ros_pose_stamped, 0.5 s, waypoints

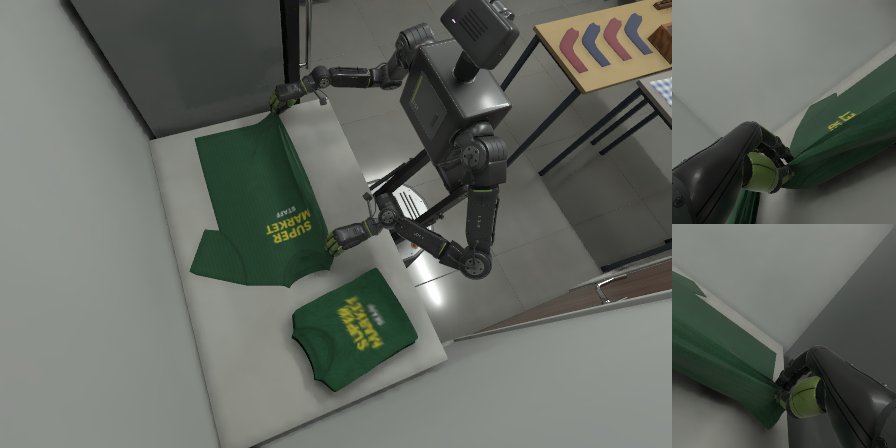R 479 -370 81, 51 0 -86, 86 0 51, 1, tips 16 41 123, 21 58 126, 5 57 127, -12 49 122, -27 50 109. L 477 221 84, 51 0 -86, -86 0 -51, 1, tips 16 -39 124, 23 -55 126, 2 -55 126, -13 -48 122, -28 -49 110. Base. Camera 698 572 1261, -21 -33 -92, -93 36 8
right_pose: {position: {x: 0.4788, y: -0.3702, z: 0.0812}, orientation: {x: 0.683, y: 0.681, z: 0.189, w: 0.186}}
right_gripper: {position: 0.0015}
right_thumb: {thumb_x: 0.0158, thumb_y: 0.0408, thumb_z: 0.1232}
right_index: {index_x: 0.0205, index_y: 0.0577, index_z: 0.1256}
right_middle: {middle_x: 0.0052, middle_y: 0.0568, middle_z: 0.1268}
right_ring: {ring_x: -0.0124, ring_y: 0.0491, ring_z: 0.1221}
right_little: {little_x: -0.0274, little_y: 0.0504, little_z: 0.1093}
left_pose: {position: {x: 0.4768, y: 0.2209, z: 0.0844}, orientation: {x: -0.682, y: 0.681, z: -0.188, w: 0.189}}
left_gripper: {position: 0.0008}
left_thumb: {thumb_x: 0.0159, thumb_y: -0.0393, thumb_z: 0.1244}
left_index: {index_x: 0.0228, index_y: -0.0551, index_z: 0.1258}
left_middle: {middle_x: 0.0023, middle_y: -0.0551, middle_z: 0.1263}
left_ring: {ring_x: -0.0127, ring_y: -0.0476, ring_z: 0.1215}
left_little: {little_x: -0.0277, little_y: -0.0489, little_z: 0.1096}
base: {forward: 0.0000, left: 0.0000, turn_left: 0.000}

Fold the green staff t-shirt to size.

right_pose: {position: {x: 0.4408, y: -0.3708, z: 0.0517}, orientation: {x: 0.679, y: 0.676, z: 0.203, w: 0.200}}
right_gripper: {position: 0.0000}
right_thumb: {thumb_x: 0.0201, thumb_y: 0.0765, thumb_z: 0.1028}
right_index: {index_x: 0.0196, index_y: 0.0360, index_z: 0.1156}
right_middle: {middle_x: 0.0052, middle_y: 0.0408, middle_z: 0.1189}
right_ring: {ring_x: -0.0124, ring_y: 0.0499, ring_z: 0.1221}
right_little: {little_x: -0.0273, little_y: 0.0508, little_z: 0.1093}
left_pose: {position: {x: 0.4387, y: 0.2203, z: 0.0548}, orientation: {x: -0.678, y: 0.677, z: -0.202, w: 0.204}}
left_gripper: {position: 0.0000}
left_thumb: {thumb_x: 0.0204, thumb_y: -0.0787, thumb_z: 0.1019}
left_index: {index_x: 0.0188, index_y: -0.0327, index_z: 0.1146}
left_middle: {middle_x: 0.0046, middle_y: -0.0411, middle_z: 0.1191}
left_ring: {ring_x: -0.0126, ring_y: -0.0469, ring_z: 0.1214}
